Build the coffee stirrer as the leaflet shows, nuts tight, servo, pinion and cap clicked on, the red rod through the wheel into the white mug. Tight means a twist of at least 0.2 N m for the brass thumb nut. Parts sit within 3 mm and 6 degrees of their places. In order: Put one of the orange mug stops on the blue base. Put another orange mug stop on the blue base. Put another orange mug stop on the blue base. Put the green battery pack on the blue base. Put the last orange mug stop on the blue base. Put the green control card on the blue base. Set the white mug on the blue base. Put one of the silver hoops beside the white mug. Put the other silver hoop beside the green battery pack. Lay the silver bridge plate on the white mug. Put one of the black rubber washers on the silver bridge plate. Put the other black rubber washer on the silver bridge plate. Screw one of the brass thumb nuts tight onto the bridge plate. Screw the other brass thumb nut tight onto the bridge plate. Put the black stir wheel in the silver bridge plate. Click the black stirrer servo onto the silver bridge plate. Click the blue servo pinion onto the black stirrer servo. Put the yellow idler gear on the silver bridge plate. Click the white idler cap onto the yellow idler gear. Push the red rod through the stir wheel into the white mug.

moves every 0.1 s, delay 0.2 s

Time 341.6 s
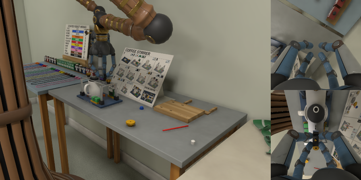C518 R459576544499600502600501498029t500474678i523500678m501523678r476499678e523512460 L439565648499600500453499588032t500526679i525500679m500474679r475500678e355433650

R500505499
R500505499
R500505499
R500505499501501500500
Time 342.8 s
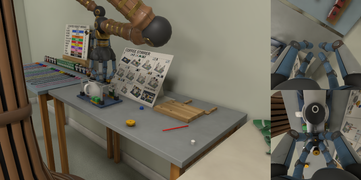C518 R459582543497600504600503496029t500474678i523500678m501523678r476499678e522514456 L439564648499600500453499588032t500526679i525500679m500474679r475500678e355433650

hold
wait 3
Rt500502499i497497499m497497499r504503498
R500499499t500499500i499500500m500499500r501500500
Ri501500500m500501500r499500500
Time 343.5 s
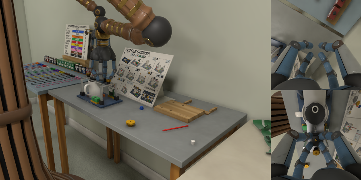C518 R459582544497600504600503496029t500474678i523500678m501523678r476499678e522515456 L439564648499600500453499588032t500526679i525500679m500474679r475500678e355433650

Rt500498500i502500500m499502500r498500500
Rt500498500m499503500r497501500
R500498499t500497500i503499500m499503500r497501500
R500493498t500495500i506499500m499507500r493501500
